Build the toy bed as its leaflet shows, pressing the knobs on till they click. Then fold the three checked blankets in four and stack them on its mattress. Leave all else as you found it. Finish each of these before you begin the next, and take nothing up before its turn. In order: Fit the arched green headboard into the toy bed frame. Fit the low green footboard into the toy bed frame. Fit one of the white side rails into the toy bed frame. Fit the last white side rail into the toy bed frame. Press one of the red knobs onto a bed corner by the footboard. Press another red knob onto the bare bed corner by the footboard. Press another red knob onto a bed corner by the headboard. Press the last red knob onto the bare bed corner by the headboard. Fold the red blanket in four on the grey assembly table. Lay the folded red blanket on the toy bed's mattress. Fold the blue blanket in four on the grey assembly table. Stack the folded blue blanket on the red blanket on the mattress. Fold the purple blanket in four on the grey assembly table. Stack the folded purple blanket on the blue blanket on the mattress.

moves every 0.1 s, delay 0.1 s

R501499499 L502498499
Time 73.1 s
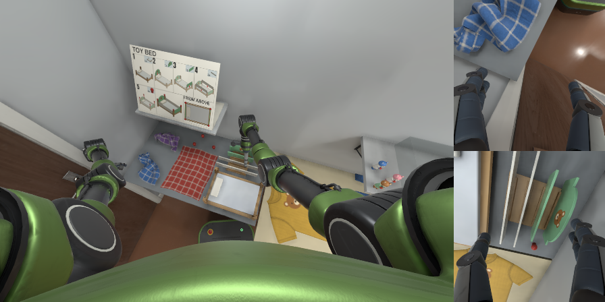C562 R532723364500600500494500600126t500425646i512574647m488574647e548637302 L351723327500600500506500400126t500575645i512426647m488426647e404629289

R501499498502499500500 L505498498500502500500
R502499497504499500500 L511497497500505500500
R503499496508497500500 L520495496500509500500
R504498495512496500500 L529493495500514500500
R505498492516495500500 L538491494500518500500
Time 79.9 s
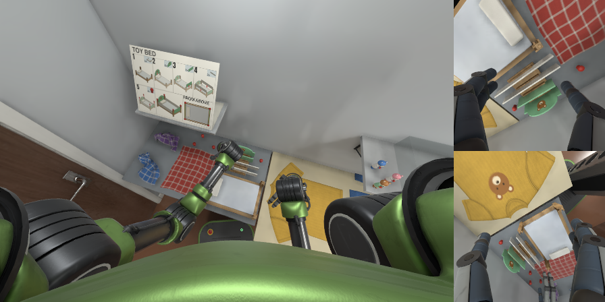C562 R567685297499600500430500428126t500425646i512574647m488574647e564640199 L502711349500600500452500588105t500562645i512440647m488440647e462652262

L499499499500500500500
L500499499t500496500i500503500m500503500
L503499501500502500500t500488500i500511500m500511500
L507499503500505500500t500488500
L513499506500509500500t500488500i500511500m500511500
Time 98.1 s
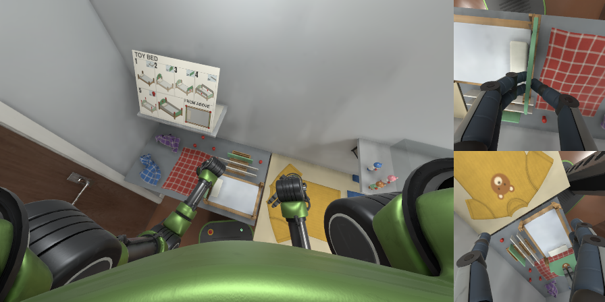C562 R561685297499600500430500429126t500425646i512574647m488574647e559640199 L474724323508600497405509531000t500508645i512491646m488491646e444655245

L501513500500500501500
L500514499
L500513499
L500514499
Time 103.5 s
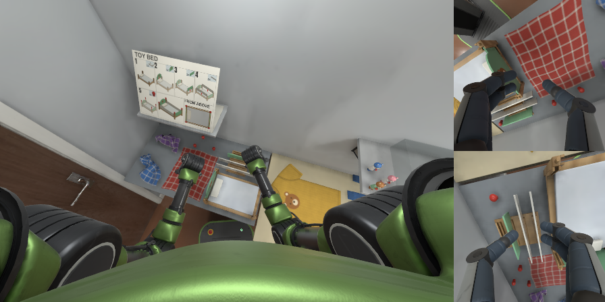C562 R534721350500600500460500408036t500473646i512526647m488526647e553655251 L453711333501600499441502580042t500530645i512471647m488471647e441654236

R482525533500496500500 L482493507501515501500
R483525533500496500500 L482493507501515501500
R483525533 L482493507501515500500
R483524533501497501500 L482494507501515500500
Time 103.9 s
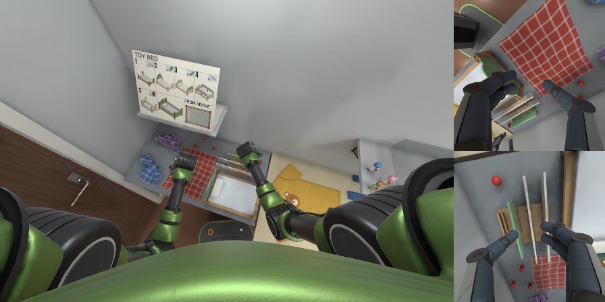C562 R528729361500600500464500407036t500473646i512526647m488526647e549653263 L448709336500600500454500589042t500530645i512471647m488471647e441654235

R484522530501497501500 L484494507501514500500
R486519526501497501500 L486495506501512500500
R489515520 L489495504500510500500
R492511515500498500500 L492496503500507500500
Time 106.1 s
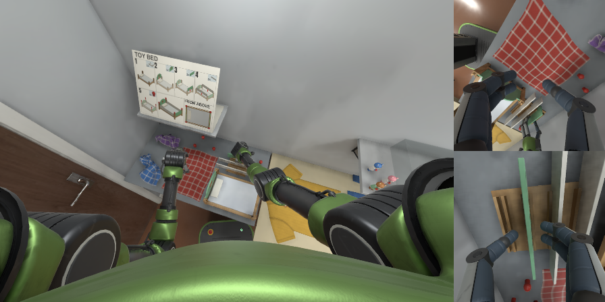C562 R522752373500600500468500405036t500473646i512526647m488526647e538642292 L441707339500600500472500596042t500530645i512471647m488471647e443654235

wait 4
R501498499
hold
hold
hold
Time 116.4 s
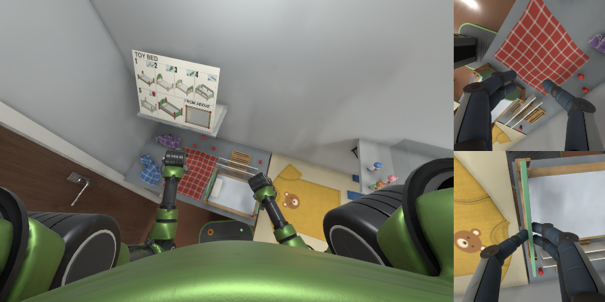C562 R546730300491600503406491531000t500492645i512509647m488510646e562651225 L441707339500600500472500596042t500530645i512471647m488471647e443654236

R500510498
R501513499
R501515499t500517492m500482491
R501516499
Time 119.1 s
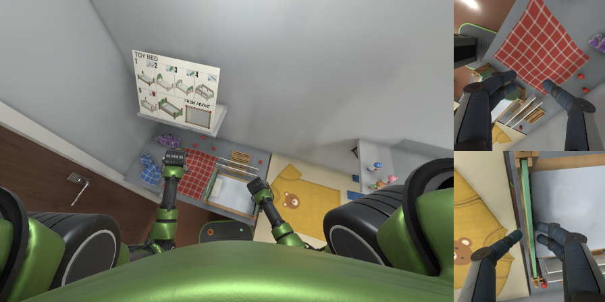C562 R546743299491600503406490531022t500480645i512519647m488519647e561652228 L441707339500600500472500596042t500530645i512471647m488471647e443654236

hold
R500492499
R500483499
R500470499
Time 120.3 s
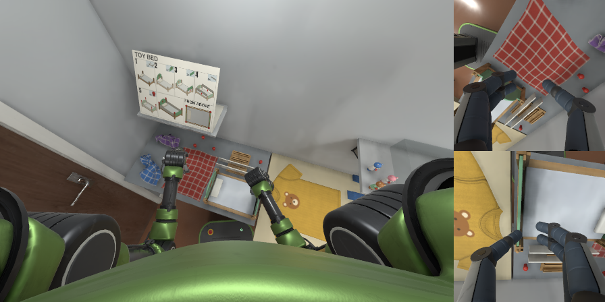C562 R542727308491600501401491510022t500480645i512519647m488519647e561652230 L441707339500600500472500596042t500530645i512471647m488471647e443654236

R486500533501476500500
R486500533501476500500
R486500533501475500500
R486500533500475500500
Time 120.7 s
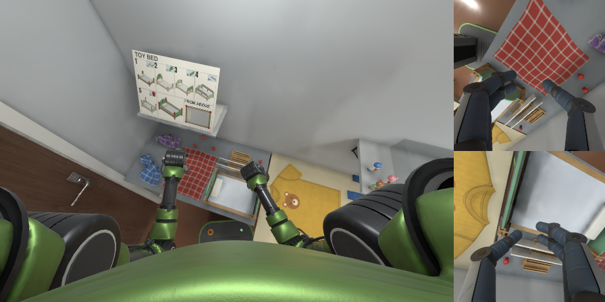C562 R538727318491600499402491484022t500480645i512519647m488519647e558654237 L441707339500600500472500596042t500530645i512471647m488471647e443654236

R486500532500475500500
R486500533501476500500
R486501532501476500500
R486500533501476500500
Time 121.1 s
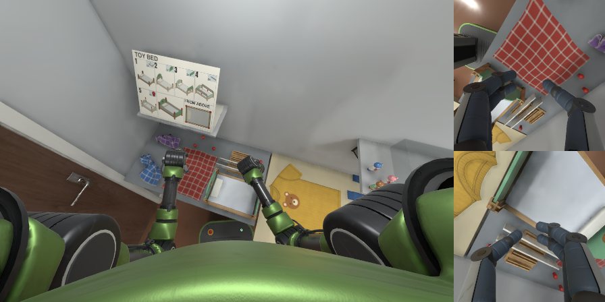C562 R534727329492600496409491459022t500480645i512519647m488519647e555654244 L441707339500600500472500596042t500530645i512471647m488471647e443654236

R486501533500476500500
R485504533500476500500
R485508534501476500500
R484512534501476500500
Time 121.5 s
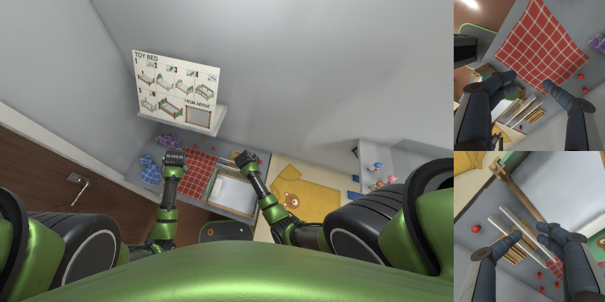C562 R529728339494600494422491438022t500480645i512519647m488519647e552655252 L441707339500600500472500596042t500530645i512471647m488471647e443654236

R484515534501476501500
R484517534500476501500
R484518534500475500500
R484518534501475500500
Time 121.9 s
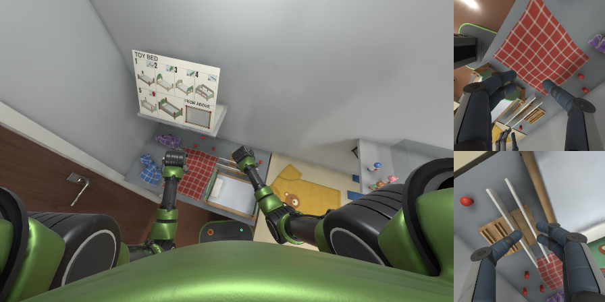C562 R524733349495600493441491420022t500480645i512519647m488519647e548654261 L441707339500600500472500596042t500530645i512471647m488471647e443654236

R484519533501476500500
R486521529501480501500
R489523523501484501500
R493524514
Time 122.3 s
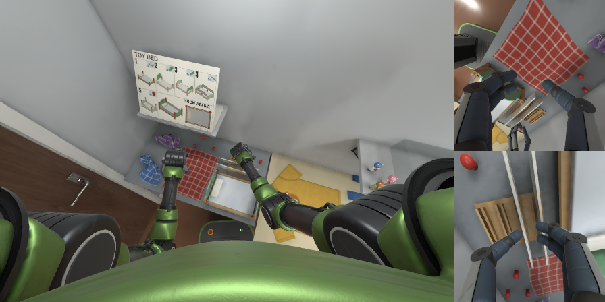C562 R520739359497600492462491408022t500480645i512519647m488519647e544651271 L441707339500600500472500596042t500530645i512471647m488471647e443654235

R497522507
R499515502500498500500
R500508499500499500500
hold
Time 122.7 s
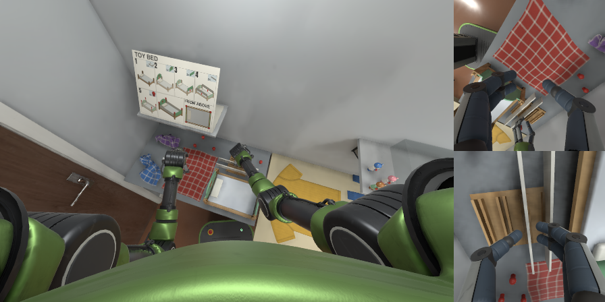C562 R518746362497600491468491406022t500480645i512519647m488519647e542649278 L441707339500600500472500596042t500530645i512471647m488471647e443654235

hold
R500500499
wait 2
R500505499
R500510499
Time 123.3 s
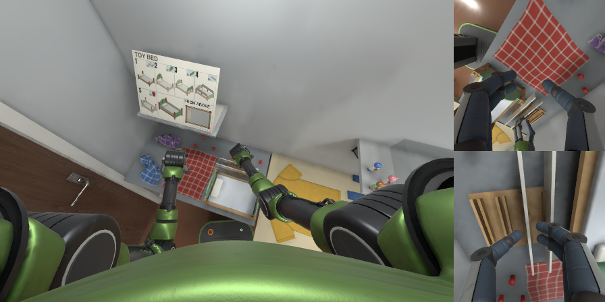C562 R518746362497600492469491406022t500480645i512519647m488519647e542649278 L441707339500600500472500596042t500530645i512471647m488471647e443654235

R501518499
R501522500
R501522500
R500518500
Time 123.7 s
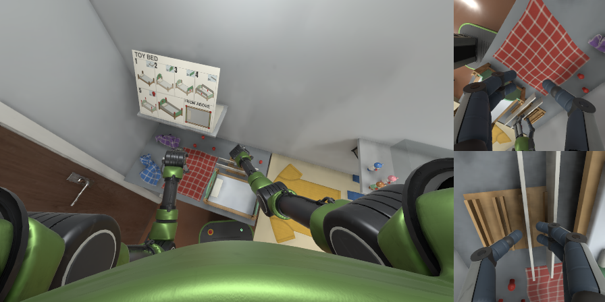C562 R518751362497600491468491406022t500480645i512519647m488519647e541648282 L441707339500600500472500596042t500530645i512471647m488471647e443654235

R500512499
hold
hold
hold
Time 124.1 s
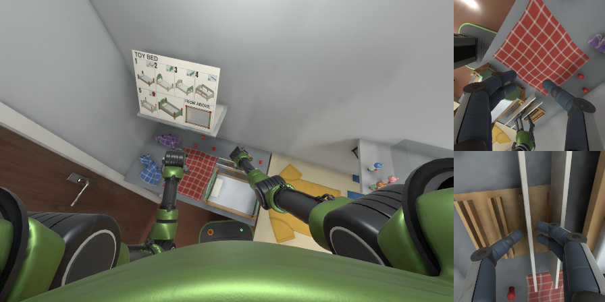C562 R518756362497600491468491406022t500480645i512519647m488519647e539646286 L441707339500600500472500596042t500530645i512471647m488471647e443654235

hold
hold
Rt500505500i500495500m500495500
hold
Ri500495500m500495500
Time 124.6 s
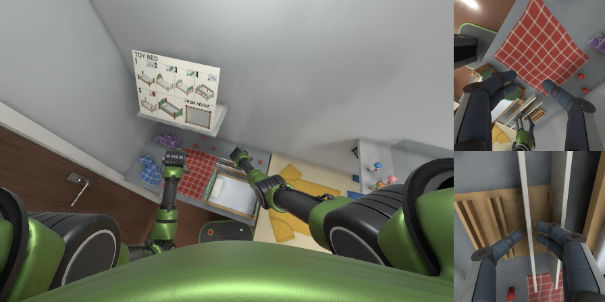C562 R518756362497600492468491406018t500482645i512517647m488517647e539645286 L441707339500600500472500596042t500530645i512471647m488471647e443654235

Rt500505500i500494500m500495500
Rt500505500i500494500m500495500
Rt500505500i500494500m500495500
Rt500505500i500494500m500494500
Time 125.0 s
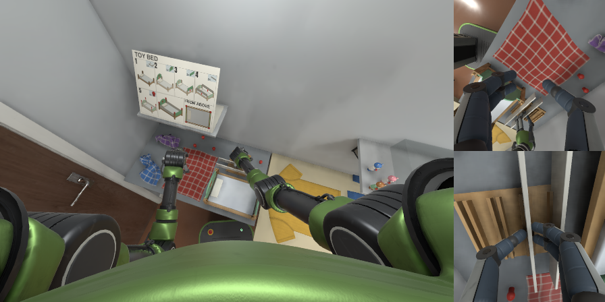C562 R518756362497600492468491406006t500488645i512511647m488512647e539645286 L441707339500600500472500596042t500530645i512471647m488471647e443654235

Rt500505500i500494500m500494500
Rt500501499i500498499m500499499
Rt500512494i500490495m500491495
Rt500522487i500481490m500482491
Rt500529481i500476486m500477487
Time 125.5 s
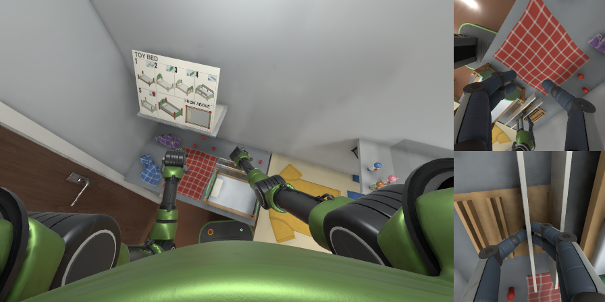C562 R518756362497600492468491406002t500489645i512508647m488509647e539646286 L441707339500600500472500596042t500530645i512471647m488471647e443654235

Rt500528482
Rt500527483
Ri500476487m500477488
hold
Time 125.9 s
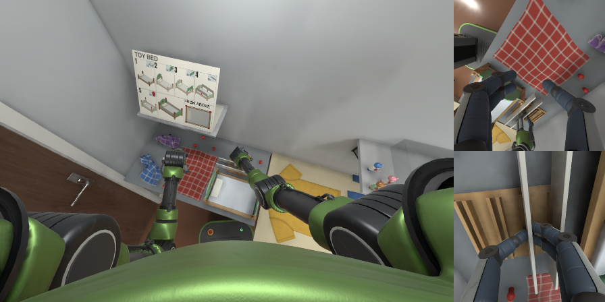C562 R518756362497600492468491406000t500491644i512508647m488508646e539645286 L441707339500600500472500596042t500530645i512471647m488471647e443654235

hold
R500494500
R500488500
R501479499
R501472498
R503466495
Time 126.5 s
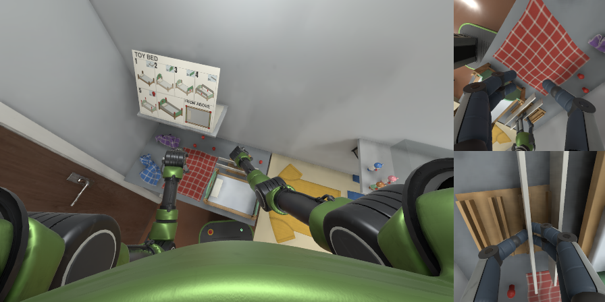C562 R518753362497600492468491406000t500491644i512508647m488508646e540647284 L441707339500600500472500596042t500530645i512471647m488471647e443654235

R505462493
R507460490
R508460488
R509460487
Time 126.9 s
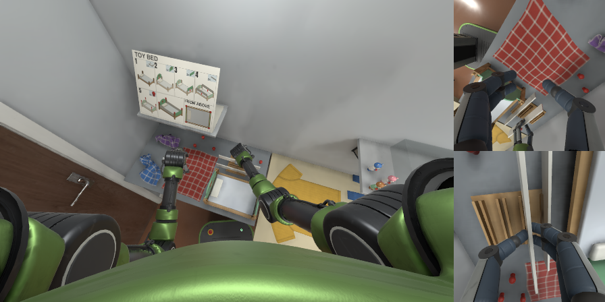C562 R519743361497600492468491406000t500491644i512508647m488508646e543650275 L441707339500600500472500596042t500530645i512471647m488471647e443654235

R509461487
R509464488
R508469489
R506475491
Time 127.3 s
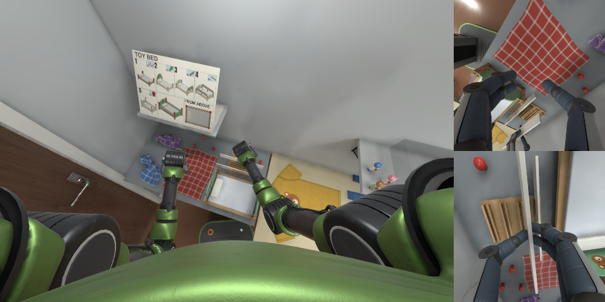C562 R522731358497600492469491405000t500491644i512508647m488508646e547653266 L441707339500600500472500596042t500530645i512471647m488471647e443654235

R505481493t500526484i500475486
hold
R502493497
hold
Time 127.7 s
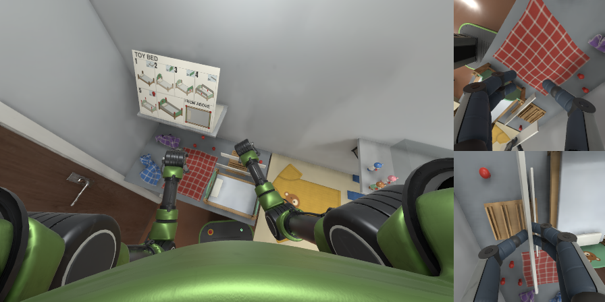C562 R524724356497600492469491405000t500491644i512508647m488508646e548653263 L441707339500600500472500596042t500530645i512471647m488471647e443654235

hold
R500499499
hold
R500499498
R499499493
R497498486
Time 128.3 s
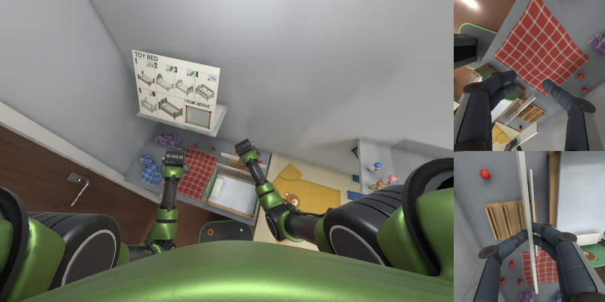C562 R524724355497600492468491406000t500491644i512508647m488508646e548653262 L441707339500600500472500596042t500530645i512471647m488471647e443654235

R494497476
R492496467499500500500
R490495459
R488494453
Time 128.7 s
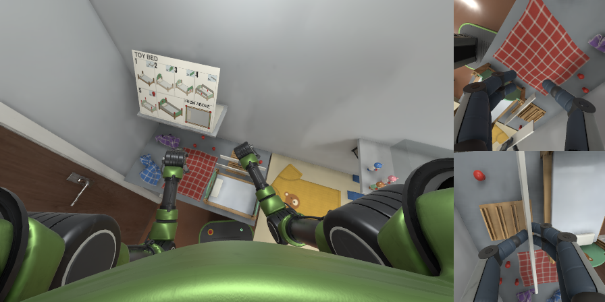C562 R522723349497600492469491405000t500491644i512508647m488508646e550654258 L441707339500600500472500596042t500530645i512471647m488471647e443654235

R487494450499500501500
R487494448498500501500
R487494448
R487495449
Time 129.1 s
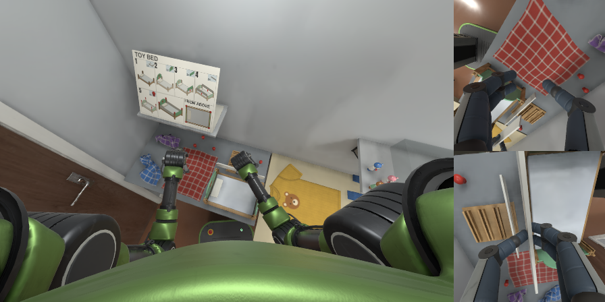C562 R518721335497600491468490406000t500491644i512508647m488508646e554655247 L441707339500600500472500596042t500530645i512471647m488471647e443654236

R486498449498500501500
R485501449
R483504449498500500500t500525485m500477487
R483506449498500500500
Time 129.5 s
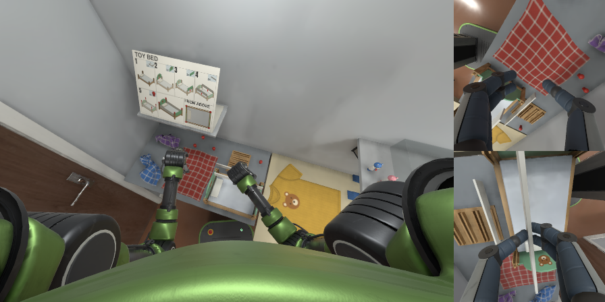C562 R514721320496599489469488406000t500491644i512508647m488508646e560654239 L441707339500600500472500596042t500530645i512471647m488471647e443654236

R482507450
R482507450
R482507450498500501500
R482508451
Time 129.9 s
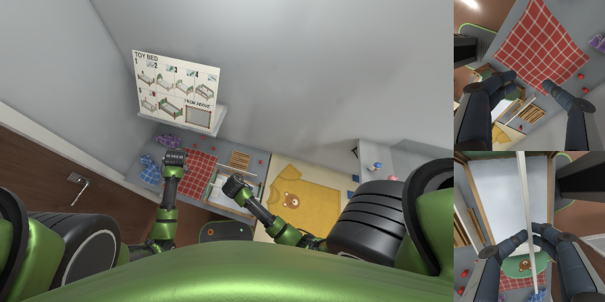C562 R508723305496599488469487406000t500491644i512508647m488508646e567653236 L441707339500600500472500596042t500530645i512471647m488471647e443654236

R485511457
R488515466
R492517477499500500500
R495517485
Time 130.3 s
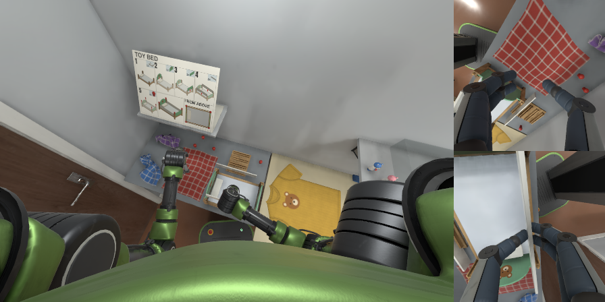C562 R503726291496599487469486406000t500491644i512508647m488508646e572652238 L441707339500600500472500596042t500530645i512471647m488471647e443654236

R498512492
hold
R500502498
hold
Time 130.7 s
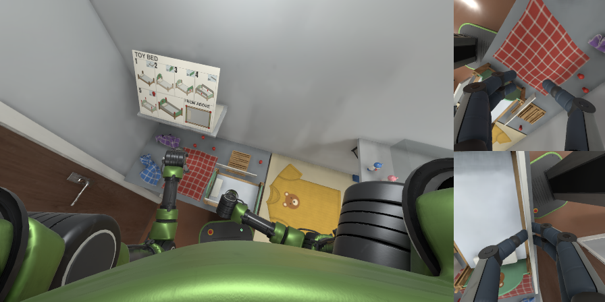C562 R502730288496599486469485406000t500491644i512508647m488508646e572652239 L441707339500600500472500596042t500530645i512471647m488471647e443654236

hold
R500502499
R500505499
R500507499500501500500t500525486i500474485
R500507499
